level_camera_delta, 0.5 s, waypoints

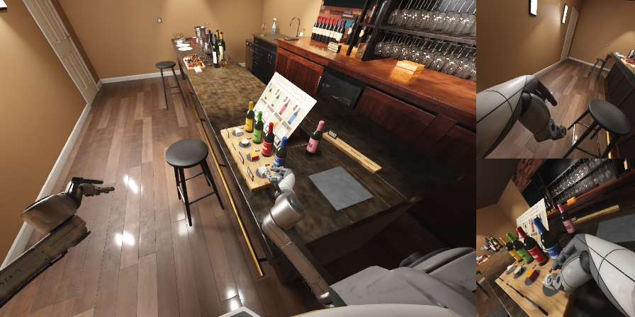R 130 539 486, -50 43 75, 83 -3 56, 4, tips 16 36 134, 17 65 135, 7 47 80, -11 44 71. L -515 546 420, 30 70 64, 90 1 -44, 29, tips 13 -19 134, 17 -83 136, 7 -47 80, -11 -44 72. Base. Head -18 44. Camera 633, 0 69 72, 100 0 0

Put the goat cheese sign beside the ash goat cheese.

R498500501500500500499t500500500i500499500m500500500r500500500 L498502501500500500501t500500500i500500500m500500500r500500500 B491476519 E500500
